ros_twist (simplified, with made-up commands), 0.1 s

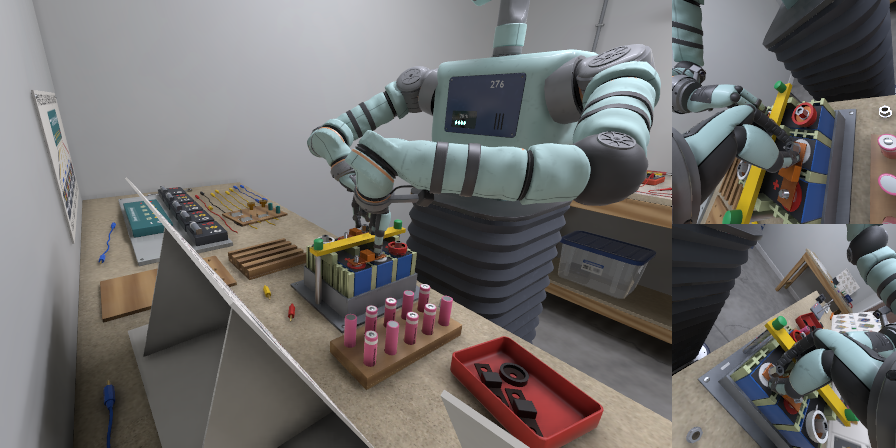R 370 -56 123, 0 -1 -100, -12 99 -1, 9, tips 11 24 104, 14 55 106, 5 37 55. L 424 49 122, 0 1 -100, 66 75 1, 5, tips 12 -27 104, 14 -52 105, 6 -37 56. Base. Camera 832 476 378, -55 -76 -34, -81 58 2

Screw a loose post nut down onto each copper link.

right_twist: {linear: {x: 0.001, y: 0.010, z: 0.004}, angular: {x: 0.00, y: 0.03, z: 2.13}}
right_gripper: {position: 0.006}
right_thumb: {thumb_x: 0.018, thumb_y: 0.039, thumb_z: 0.000}
right_index: {index_x: -0.010, index_y: -0.032, index_z: 0.000}
right_middle: {middle_x: 0.000, middle_y: 0.000, middle_z: 0.060}
left_twist: {linear: {x: 0.003, y: 0.006, z: -0.008}, angular: {x: 0.04, y: -0.08, z: 2.11}}
left_gripper: {position: 0.008}
left_thumb: {thumb_x: 0.002, thumb_y: 0.024, thumb_z: 0.001}
left_index: {index_x: 0.000, index_y: 0.000, index_z: 0.000}
left_middle: {middle_x: 0.000, middle_y: 0.000, middle_z: 0.000}
cmd_vel: {linear: {x: 0.000, y: 0.000}, angular: {z: 0.00}}
